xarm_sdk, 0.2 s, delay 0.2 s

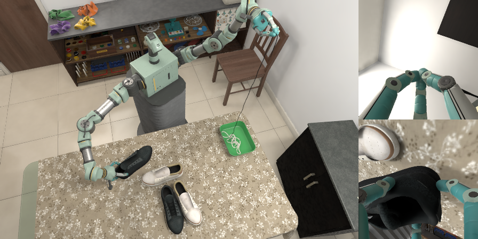R 364 -576 118, 3 51 -86, -81 -49 -32, 81, tips 0 -51 146, 36 21 146, -48 24 147. L 629 216 958, 90 -40 16, -20 -72 -66, 0, tips 0 8 150, 2 -1 147, -8 1 148. Base. Camera 994 -568 1564, -41 32 -85, 64 77 -1
right.set_servo_cartesian([364.0, -575.6, 118.2, -159.7, 23.7, -50.8])
right.set_gripper_position(487)
right.move_thumb(0.0, -50.9, 146.5)
right.move_index(35.5, 21.0, 146.2)
right.move_middle(-48.3, 23.6, 146.7)
left.set_servo_cartesian([628.8, 216.1, 958.2, -76.3, -46.8, -123.8])
left.set_gripper_position(0)
left.move_thumb(0.0, 8.4, 149.7)
left.move_index(1.6, -1.2, 146.9)
left.move_middle(-7.9, 1.4, 147.7)
base.move(0.0, 0.0, 0.0)

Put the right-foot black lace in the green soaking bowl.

right.set_servo_cartesian([363.7, -575.5, 116.9, -159.3, 24.2, -50.5])
right.set_gripper_position(397)
right.move_thumb(-1.0, -26.1, 141.7)
right.move_index(26.2, 18.4, 145.2)
right.move_middle(-19.3, -2.9, 137.6)
left.set_servo_cartesian([628.0, 216.3, 956.4, -76.3, -46.8, -123.8])
left.set_gripper_position(256)
left.move_thumb(0.0, -23.9, 128.4)
left.move_index(-28.9, 16.3, 118.2)
left.move_middle(27.5, 15.7, 118.4)
base.move(0.0, -0.1, 0.0)
